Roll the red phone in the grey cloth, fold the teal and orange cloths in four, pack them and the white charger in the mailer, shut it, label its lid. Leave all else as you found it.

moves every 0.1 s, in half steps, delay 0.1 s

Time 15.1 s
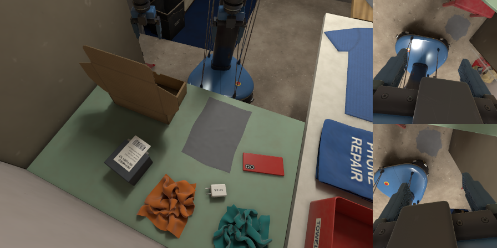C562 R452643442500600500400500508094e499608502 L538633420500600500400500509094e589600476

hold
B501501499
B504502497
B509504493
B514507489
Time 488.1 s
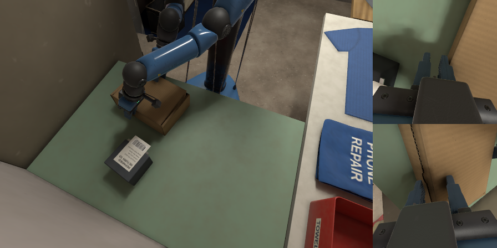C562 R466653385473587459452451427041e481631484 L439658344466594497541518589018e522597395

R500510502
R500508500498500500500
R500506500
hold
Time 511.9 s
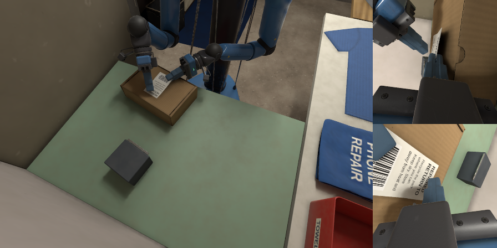C562 R459651368511575434512433426000e473660463 L475651384414518452516598509000e595661446

R500520500
R500516502
R500504502
hold
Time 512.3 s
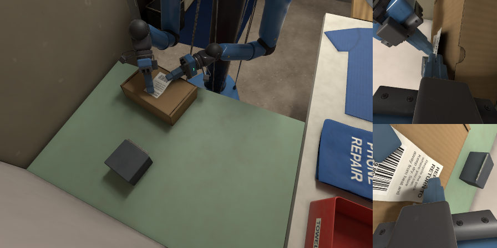C562 R459653368511574434512433427000e474660465 L475651384414518452515598509000e595661446

hold
R500504500
hold
hold
hold
R500506500
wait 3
L500498500500500500513
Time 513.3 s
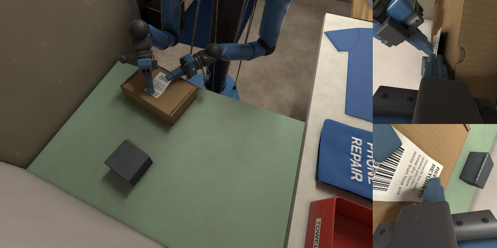C562 R459653368511574434512433427000e474660465 L475651384414518452515598509000e595661446

L500496500
L500494500
hold
L502498500
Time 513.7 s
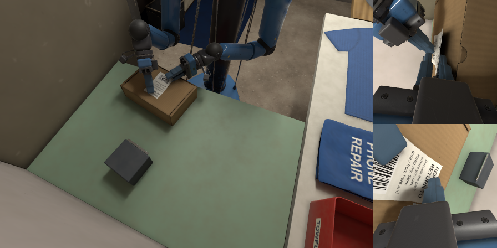C562 R459653368511574434512433427000e474660465 L475650384414518452515598509013e594661446

L502498502
L506498504
L510498505
L514498507
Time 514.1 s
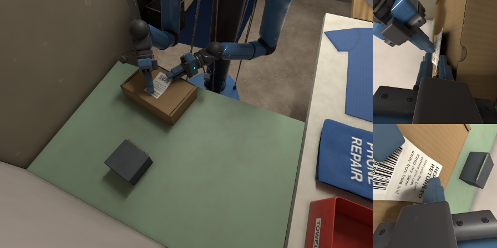C562 R459653368511574434512433427000e474660465 L476650385414518452515598509013e596661447

L517498509
L519496511
L521496511
L523496511
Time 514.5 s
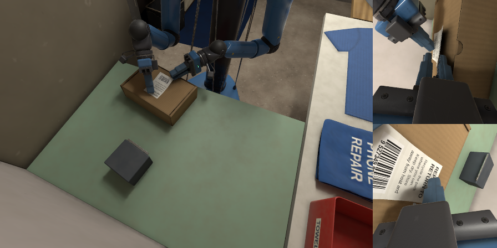C562 R459653368511574434513433427000e474660465 L481649387414518452515598509013e600659449

L521496511
L512496507
hold
hold
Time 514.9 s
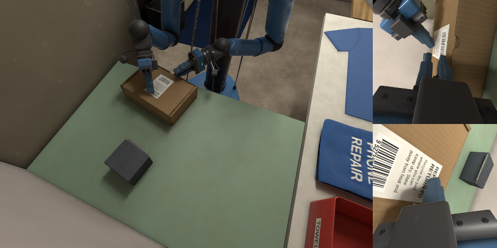C562 R459653368511574434513433427000e474660465 L484649389414518452515598509013e604658450

hold
L500490498
L504480496500498500500
L509472491500496500500
L515470487502494498500
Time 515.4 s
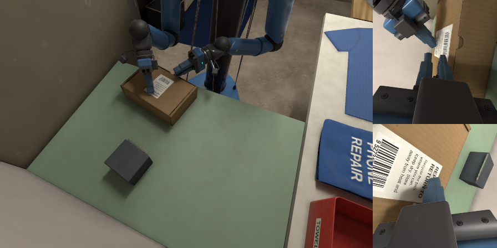C562 R459653368511574434513433427000e474660465 L484646388415518451515598509013e603659450

L521472483500494500500
L525478478500494500500
L532484470500490498500
L538488462500486500500
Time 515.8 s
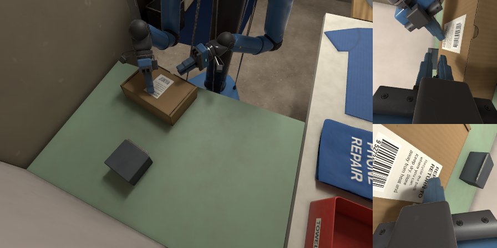C562 R459653368511574434513433427000e474660465 L489640384417518447515598510013e602658452

L547492451500486500500
L554492442502486498500
L556494438502484498500
L554496440500484500500
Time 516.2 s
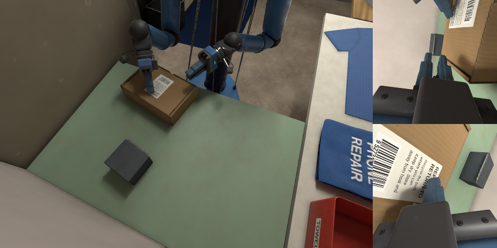C562 R459653368511574434513433427000e474660465 L500638373423520439515598513013e599658458

L552498441500484500500
L550500443500484498500
L548500443502484498500
L547500445502484498500
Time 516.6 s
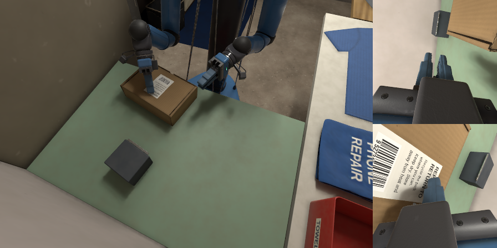C562 R459653368511574434513433427000e474660465 L512638360431520431514598514013e593659461

L537500456500488498500
L524500470500490500500
L511500485
L504500494
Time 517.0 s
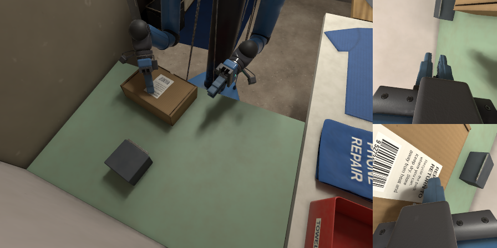C562 R459653368511574434512433427000e474660465 L519638352437521425513598516013e590660460

hold
hold
R502498502
R504494504
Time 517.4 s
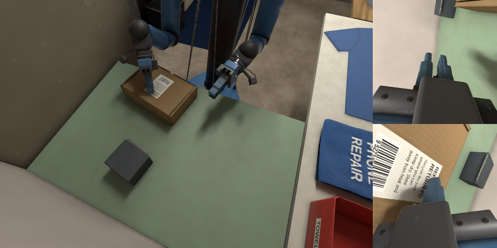C562 R459653368511574434512433427000e474660465 L519638352437521425513598516013e589660460

R506494508
R509492511
R515494521498500498500
R522496527
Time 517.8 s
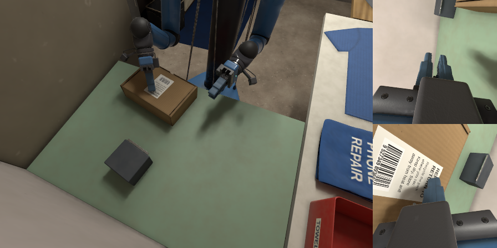C562 R461652371511574434512433427000e475661467 L519638352437521425513598516013e589660460

R522500527496500498500
R519502523
R513504517498500500500
R509508509
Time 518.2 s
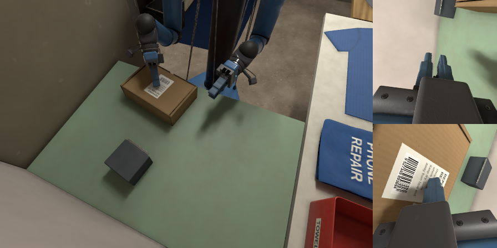C562 R465652375511573432511431428000e477662472 L519638352437521425513598516013e589660460

R504508506
R502506504
hold
R502502500
